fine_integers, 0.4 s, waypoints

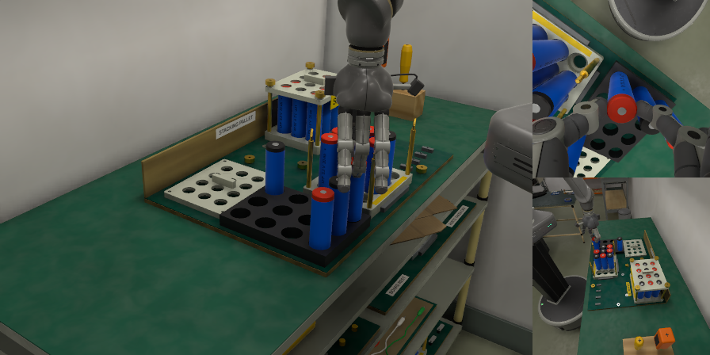R 387 203 154, -3 2 -100, -85 53 4, 30, tips 0 -27 175, 30 111 168, 0 26 177, -30 111 168. Base. Camera -393 843 623, 77 -45 -45, -50 -87 2
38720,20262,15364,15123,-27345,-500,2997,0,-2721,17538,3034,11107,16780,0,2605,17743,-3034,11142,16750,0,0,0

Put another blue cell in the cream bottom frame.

38829,20186,23436,14904,-27502,-514,1543,0,36,16378,3034,9894,17422,0,-1433,15759,-3034,9945,17482,-23,0,2
